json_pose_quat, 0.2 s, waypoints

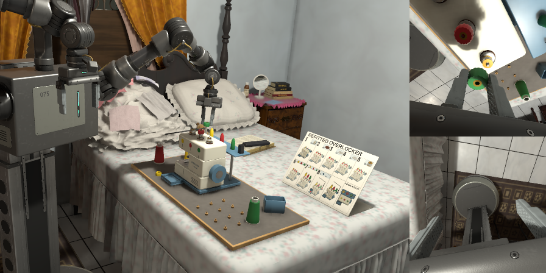R 371 -110 1223, 0 0 -100, 0 -100 0, 110. L 369 611 1030, 6 -17 -98, 94 34 0, 29. Base. Camera 1323 -886 1529, -51 80 -30, 83 56 7
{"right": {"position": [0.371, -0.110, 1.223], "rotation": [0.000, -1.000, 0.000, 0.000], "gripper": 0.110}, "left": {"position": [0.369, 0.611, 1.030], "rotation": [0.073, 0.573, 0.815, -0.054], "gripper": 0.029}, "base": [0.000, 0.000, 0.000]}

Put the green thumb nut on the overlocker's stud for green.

{"right": {"position": [0.371, -0.110, 1.222]}, "left": {"position": [0.389, 0.610, 1.025], "rotation": [0.072, 0.584, 0.807, -0.054], "gripper": 0.000}, "base": [0.000, 0.000, 0.001]}
